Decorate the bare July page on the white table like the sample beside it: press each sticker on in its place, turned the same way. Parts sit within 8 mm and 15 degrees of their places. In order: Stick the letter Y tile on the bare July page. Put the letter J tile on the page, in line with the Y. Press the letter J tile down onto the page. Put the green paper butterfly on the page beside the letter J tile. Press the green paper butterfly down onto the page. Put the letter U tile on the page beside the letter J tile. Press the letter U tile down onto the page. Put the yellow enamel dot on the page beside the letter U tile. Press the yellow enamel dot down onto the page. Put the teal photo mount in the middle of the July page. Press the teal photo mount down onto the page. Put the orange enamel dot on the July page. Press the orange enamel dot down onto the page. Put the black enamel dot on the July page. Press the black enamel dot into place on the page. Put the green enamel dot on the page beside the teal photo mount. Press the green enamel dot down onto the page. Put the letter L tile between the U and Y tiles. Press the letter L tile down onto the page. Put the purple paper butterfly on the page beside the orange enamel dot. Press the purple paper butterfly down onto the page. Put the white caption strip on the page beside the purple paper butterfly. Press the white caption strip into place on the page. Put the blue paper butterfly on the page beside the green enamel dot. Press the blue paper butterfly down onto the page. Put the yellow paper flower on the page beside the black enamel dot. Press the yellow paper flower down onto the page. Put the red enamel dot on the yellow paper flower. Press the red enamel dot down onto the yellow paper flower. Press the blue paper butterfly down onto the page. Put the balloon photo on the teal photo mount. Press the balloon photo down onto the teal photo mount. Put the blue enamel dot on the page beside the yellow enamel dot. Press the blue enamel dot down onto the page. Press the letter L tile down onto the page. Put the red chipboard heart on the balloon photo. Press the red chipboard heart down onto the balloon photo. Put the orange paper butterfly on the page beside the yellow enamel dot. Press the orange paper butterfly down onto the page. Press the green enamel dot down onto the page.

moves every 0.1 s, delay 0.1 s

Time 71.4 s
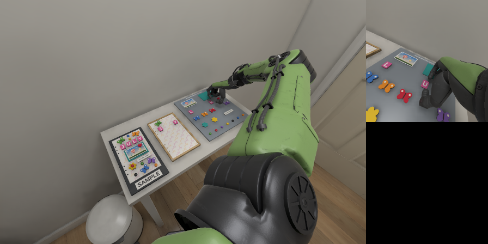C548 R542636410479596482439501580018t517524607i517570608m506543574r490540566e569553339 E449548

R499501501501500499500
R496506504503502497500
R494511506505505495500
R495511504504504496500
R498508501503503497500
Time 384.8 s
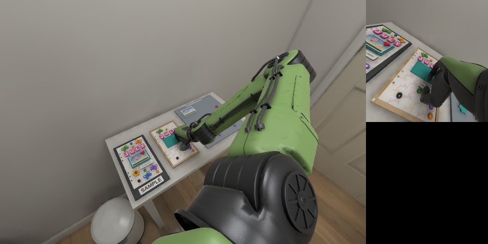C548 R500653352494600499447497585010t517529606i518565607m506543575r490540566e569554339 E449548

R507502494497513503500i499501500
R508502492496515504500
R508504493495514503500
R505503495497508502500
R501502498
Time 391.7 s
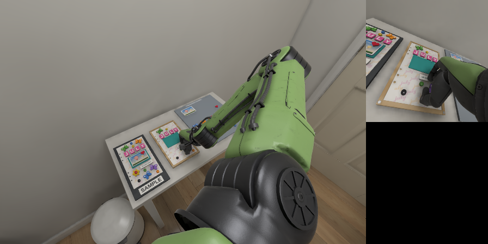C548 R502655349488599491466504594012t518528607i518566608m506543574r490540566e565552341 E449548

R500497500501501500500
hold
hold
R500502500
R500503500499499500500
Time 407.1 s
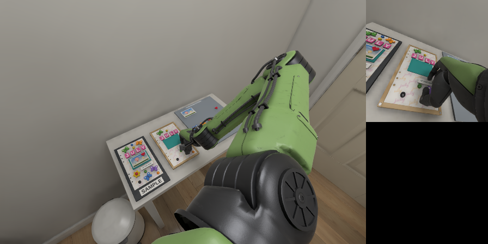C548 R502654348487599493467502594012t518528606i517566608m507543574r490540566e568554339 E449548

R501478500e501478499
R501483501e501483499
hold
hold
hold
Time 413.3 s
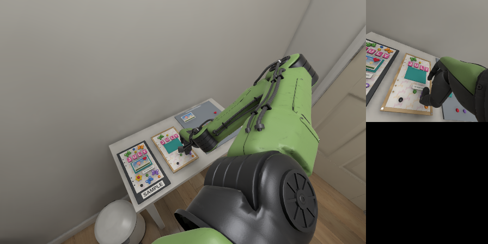C548 R503651348488599499470497595012t518528606i517566608m507543574r490540566e570555338 E449548

R500505500e499504501
R500513500e499512501
R500521500e500519500
R499525500e501523499
R499526499e501524499
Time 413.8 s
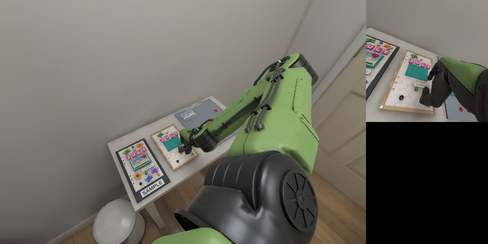C548 R503652348488599498469498595012t518528606i517566608m507543574r490540566e570556338 E449548

R499522499e499521501
R499515499e497516502
hold
R500501500
hold
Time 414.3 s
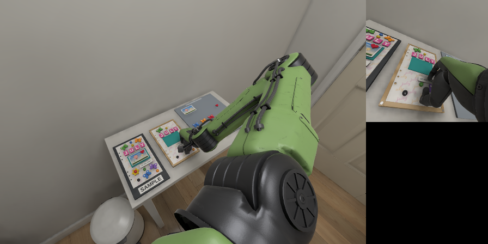C548 R503651347488599499470498595012t518528606i517566608m507543574r490540566e570555338 E449548

hold
hold
R499502500499500501500
R499504500497501501500
R500504500498500501500
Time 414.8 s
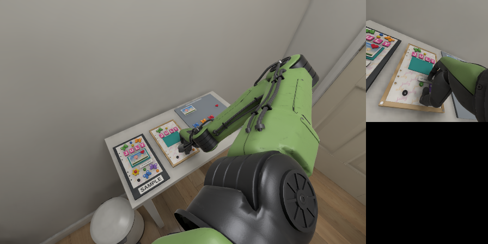C548 R503652348487599498470498595012t518528606i517566608m507543574r490540566e571556338 E449548

hold
R500501500
hold
hold
hold
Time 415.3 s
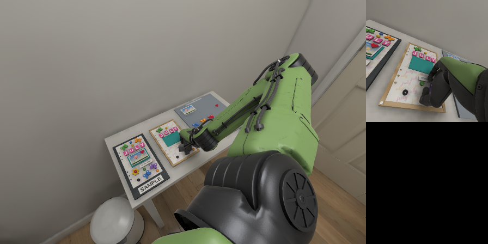C548 R502652348487599496469499595012t518528606i517566608m507543574r490540566e570555338 E449548

R501501499499500500500
hold
R500502500498499500500
R500502500
hold
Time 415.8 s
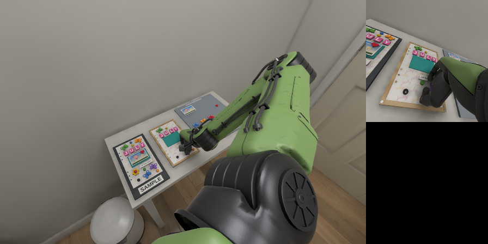C548 R503654347487599494469502595012t518528606i517566608m507543574r490540566e569554339 E449548

hold
hold
hold
R499499500
R499500500
R500501500
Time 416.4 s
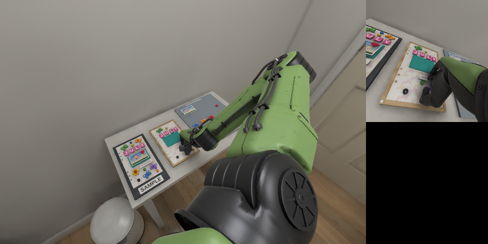C548 R502653347487599494469501595012t518528606i517566607m507543574r490540566e569554339 E449548

R500502500499500499500
hold
R500501500500500500500
Ri500501501
hold
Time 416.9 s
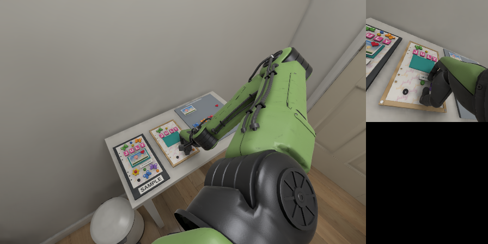C548 R503654348487599493469502595012t518528606i518565607m507543574r490540566e567553340 E449548

Ri500501502
R499500500
R500499499501500500500i499502502
R500500499
R500502500499500500500
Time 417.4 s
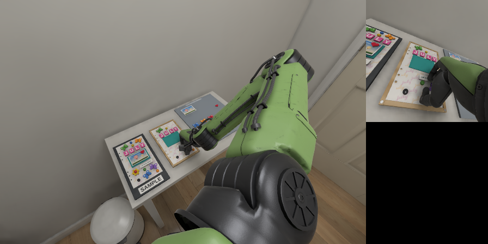C548 R503653347487599494469501595012t518528606i517566608m507543574r490540566e569554339 E449548

hold
hold
hold
R501499500500500500500
R501498500501500500500
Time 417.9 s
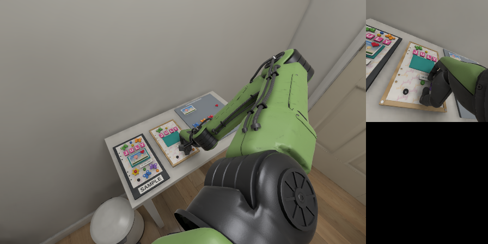C548 R502653348487599494469502595012t518528606i517566607m507543574r490540566e568554340 E449548

R500498500
hold
R500501500i500499499
R500503500499500499500
R500503500
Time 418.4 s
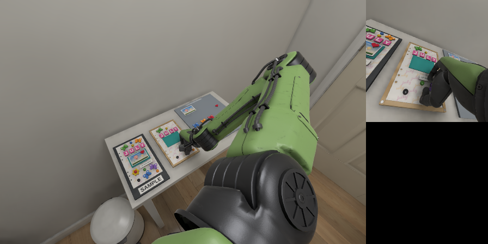C548 R503653348487599494469501595012t518528606i517567608m507543574r490540566e568554340 E449548

hold
R500499499
R500498499501500501500
R500498500
hold
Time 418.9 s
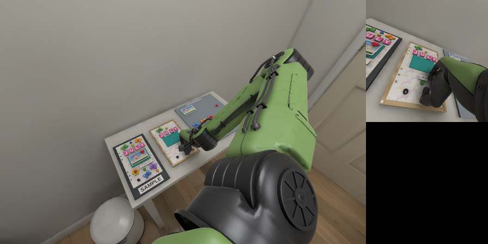C548 R503653347487599495469501595012t518528606i517566608m507543574r490540566e569554339 E449548

R500501500
R500503500498500499500
hold
hold
R500499499501500500500
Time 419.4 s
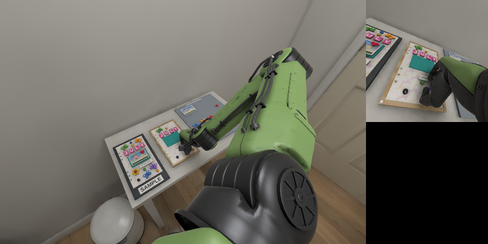C548 R503654348488599494469502595012t518528606i518566607m507543574r490540566e567553341 E449548

R500497499
R500498500
hold
R500501500
R500503500499500500500
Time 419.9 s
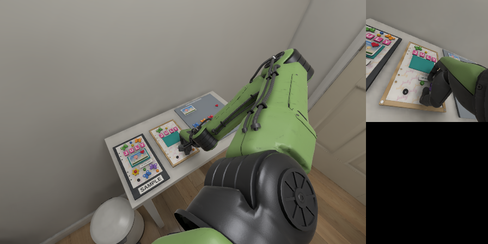C548 R503653347488599495469501595012t518528606i517566608m507543574r490540566e567553340 E449548

hold
hold
R500499499500500500500
R501497499501500501500
R501496500
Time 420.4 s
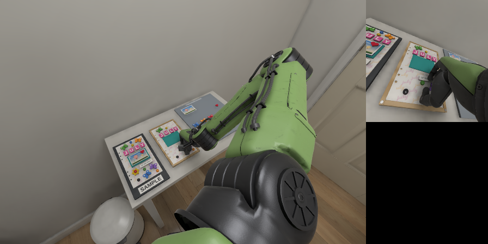C548 R502653347487599495469501595012t518528606i517566608m507543574r490540566e569554339 E449548

R500497500501501500500
R499497500502501499500
R498496499503500499500
R498495498502498499500
R497496497501495498500
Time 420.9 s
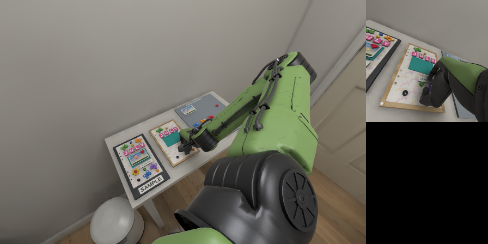C548 R502651347488599498469498595012t518528606i517566608m507543574r490540566e570555338 E449548

R494498496501490498500
R491499495501486498500
R491500494501484498500
R491501494500483498500
R491502495500484498500
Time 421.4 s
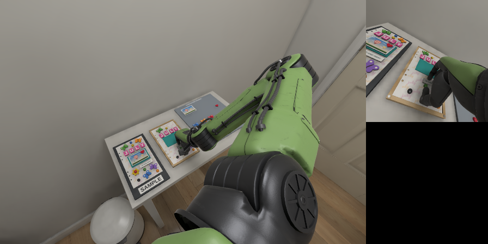C548 R499651345492600498449498586012t518528606i517566608m507543574r490540566e570555338 E449548

R493502496500487499500
R496502497500491500500
R498502498500495500500
hold
hold
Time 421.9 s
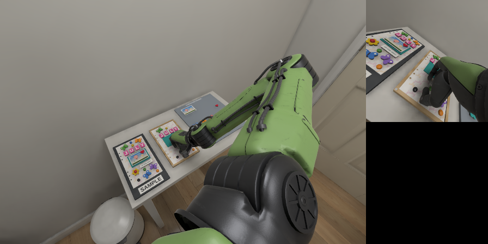C548 R496651343495600497434499575012t518528606i517566608m507543574r490540566e570555338 E449548

hold
hold
R501504500497499503500
R501507500495498504500
R501506500497498503500
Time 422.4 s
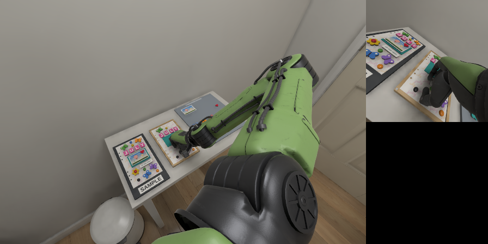C548 R496653343492599493433500574012t518528606i517566608m507543574r490540566e573557336 E449548

R501504501
R501502501500501500500
R501500501
R501500500501501499500
hold
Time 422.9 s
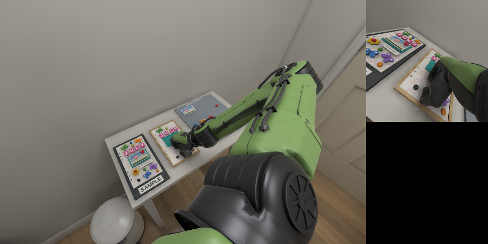C548 R497654344491599492433500574012t518528606i517566608m507543574r490540566e574558335 E449548

R500500500
hold
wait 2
R500500500500501500500
hold
hold
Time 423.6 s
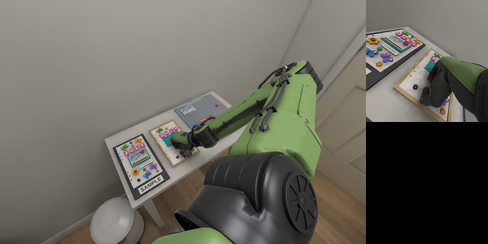C548 R497654344491599493434500575012t518528606i517566608m507543574r490540566e574559335 E449548

hold
R500500500
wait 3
R500500500500501499500
hold
R500500500
hold
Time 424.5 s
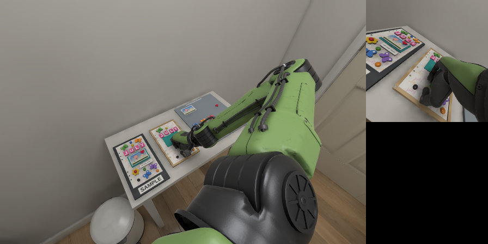C548 R497654344492599493435500576012t518528606i517566608m507543574r490540566e573558336 E449548

hold
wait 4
R499499499500499501500
R498496499501501500500
R499494499502504499500
R500494500502505499500
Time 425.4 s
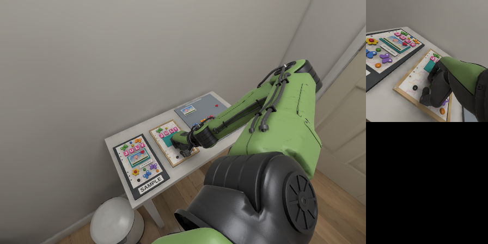C548 R497653344492599494435499576012t518528606i517566608m507543574r490540566e573558336 E449548

R501495501502506499500
R503495503502509499500
R506495504501512500500
R507496505501514501500
R509497505501515501500
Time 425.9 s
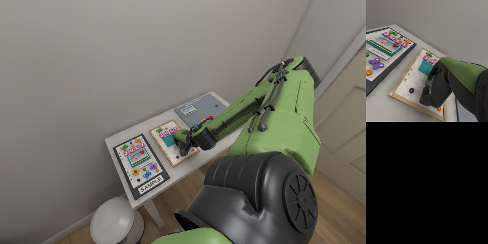C548 R499651345491600499452497587012t518528606i517566608m507543574r490540566e572557337 E449548

R509500505500514501500
R508501505499512501500
R505502504499508501500
R504503502499505501500
R502504501498503502500
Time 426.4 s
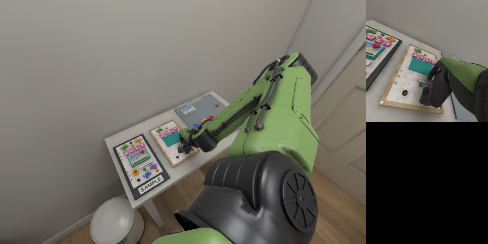C548 R503651348489599499468497595012t518528606i517566608m507543574r490540566e570555338 E449548

R501504500497501502500
R500503500
R499502500
hold
hold
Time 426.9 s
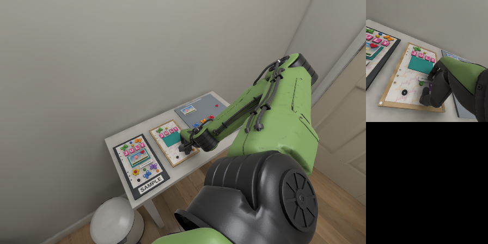C548 R503652348487599497470499595012t518528606i517566608m507543574r490540566e570555338 E449548

hold
R501501499
R501502499499499500500
hold
hold
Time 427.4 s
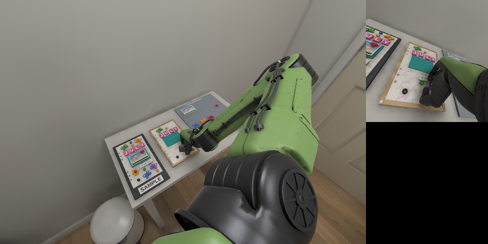C548 R503653348487599496469500595012t518528606i517566608m507543574r490540566e570556338 E449548

hold
hold
R500500500
hold
hold
hold
R500500500
R500501500
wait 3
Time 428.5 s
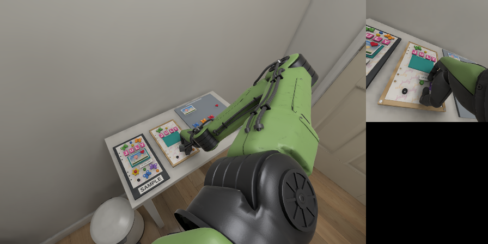C548 R503653348487599495469500595012t518528606i517566608m507543574r490540566e570555338 E449548

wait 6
R500501500
hold
hold
hold
hold
R500501499
hold
hold
hold
